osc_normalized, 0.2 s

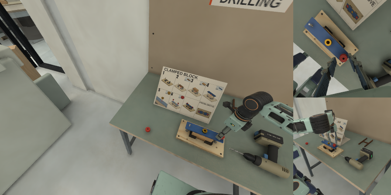R 439 -79 134, 1 0 -100, 88 -48 1, 47. Base. Head 26 49. Camera -10 169 772, 59 29 -75, 43 -90 0

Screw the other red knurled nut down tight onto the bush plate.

[-0.051, 0.188, 0.131, 0.001, -0.003, 0.325, 0.32, 0.000, 0.000, 0.000, 0.000, 0.000]
